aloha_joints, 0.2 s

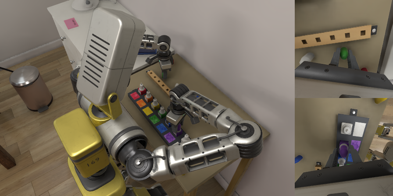R joints 108 29 -105 127 -80 76 166, 303 -68 74, 0 0 -100, -94 -33 0, 37. L joints 84 52 -90 94 86 -86 19, 475 266 18, 0 0 -100, 39 92 0, 23. Torso joints 355. Base. Camera -85 -517 962, 32 56 -76, 83 -55 -6
[1.470, 0.903, -1.569, 1.637, 1.502, -1.499, 0.340, 0.21, 1.891, 0.503, -1.827, 2.217, -1.400, 1.327, 2.893, 0.34, 0.355, 0.000, 0.000, 0.000]

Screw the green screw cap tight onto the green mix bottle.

[1.511, 0.906, -1.543, 1.707, 1.530, -1.558, 0.520, 0.00, 1.916, 0.515, -1.792, 2.208, -1.353, 1.358, 2.733, 0.34, 0.355, 0.000, 0.000, 0.000]
